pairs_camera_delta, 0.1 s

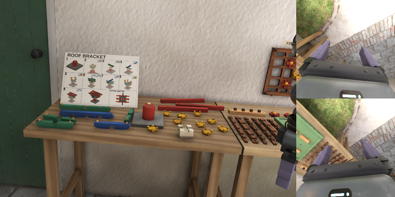R 619 80 922, -7 95 32, -52 24 -82, 94. L 360 192 655, -7 95 32, -67 19 -72, 94. Base. Camera 508, 7 -95 -32

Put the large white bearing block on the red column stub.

R: position x=+0 y=+0 z=+0 | L: position x=+0 y=+0 z=+0 | base forward=+4 left=+1 turn_left=-0.4
